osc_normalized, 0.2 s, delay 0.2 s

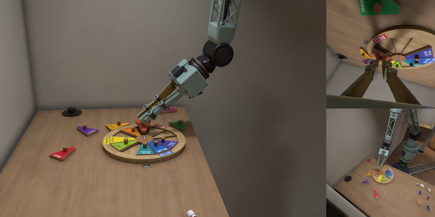R 756 332 73, 48 60 -64, -82 56 -10, 13. Base. Camera -56 1311 577, 56 -75 -35, -80 -60 0

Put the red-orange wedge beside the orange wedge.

[-0.009, 0.005, -0.039, 0.000, 0.000, 0.000, 1.00, 0.000, 0.000, 0.000]
